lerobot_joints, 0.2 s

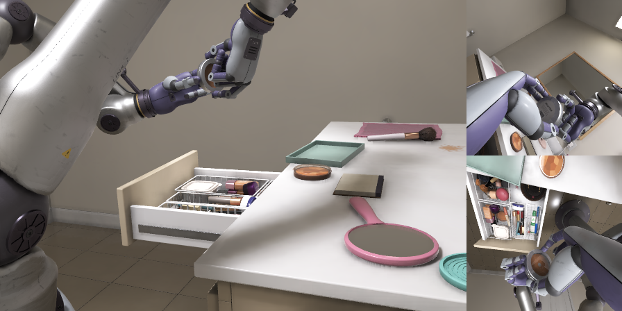R joints -15 37 61 20 82 115, 553 -37 377, 7 97 -25, -22 -23 -95, 34, tips 16 11 137, 26 91 138, 6 32 79, -11 28 71. L joints 1 45 98 115 71 -68, 561 -18 375, -8 -97 21, -98 4 -18, 62, tips 17 -11 137, 26 -89 138, 5 -90 138, -11 -28 71. Camera -147 -676 427, 74 63 -23, 64 -77 -4
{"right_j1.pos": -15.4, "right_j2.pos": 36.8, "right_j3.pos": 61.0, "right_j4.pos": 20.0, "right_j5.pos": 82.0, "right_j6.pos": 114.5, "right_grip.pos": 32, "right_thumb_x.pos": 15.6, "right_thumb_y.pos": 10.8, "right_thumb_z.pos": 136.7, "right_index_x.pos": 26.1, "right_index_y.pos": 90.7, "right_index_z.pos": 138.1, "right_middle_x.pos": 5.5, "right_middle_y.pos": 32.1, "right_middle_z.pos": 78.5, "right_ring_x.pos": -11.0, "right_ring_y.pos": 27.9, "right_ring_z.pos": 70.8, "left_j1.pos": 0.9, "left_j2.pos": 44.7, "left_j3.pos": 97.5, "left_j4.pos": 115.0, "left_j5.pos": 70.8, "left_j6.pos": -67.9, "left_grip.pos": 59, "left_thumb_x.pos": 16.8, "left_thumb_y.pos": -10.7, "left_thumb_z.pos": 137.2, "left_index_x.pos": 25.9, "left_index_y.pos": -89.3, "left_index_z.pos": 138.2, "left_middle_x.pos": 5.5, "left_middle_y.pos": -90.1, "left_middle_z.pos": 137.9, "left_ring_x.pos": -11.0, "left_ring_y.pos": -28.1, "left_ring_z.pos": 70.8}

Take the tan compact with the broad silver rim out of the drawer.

{"right_j1.pos": -14.5, "right_j2.pos": 36.0, "right_j3.pos": 61.2, "right_j4.pos": 19.7, "right_j5.pos": 82.3, "right_j6.pos": 114.0, "right_grip.pos": 18, "right_thumb_x.pos": 19.7, "right_thumb_y.pos": 52.0, "right_thumb_z.pos": 126.8, "right_index_x.pos": 22.6, "right_index_y.pos": 48.9, "right_index_z.pos": 126.1, "right_middle_x.pos": 5.5, "right_middle_y.pos": 32.3, "right_middle_z.pos": 78.2, "right_ring_x.pos": -10.9, "right_ring_y.pos": 27.6, "right_ring_z.pos": 71.5, "left_j1.pos": 2.1, "left_j2.pos": 44.5, "left_j3.pos": 97.4, "left_j4.pos": 114.3, "left_j5.pos": 71.0, "left_j6.pos": -67.3, "left_grip.pos": 45, "left_thumb_x.pos": 19.7, "left_thumb_y.pos": -52.8, "left_thumb_z.pos": 127.9, "left_index_x.pos": 24.0, "left_index_y.pos": -67.9, "left_index_z.pos": 134.8, "left_middle_x.pos": 5.5, "left_middle_y.pos": -68.8, "left_middle_z.pos": 132.7, "left_ring_x.pos": -11.0, "left_ring_y.pos": -28.2, "left_ring_z.pos": 70.5}
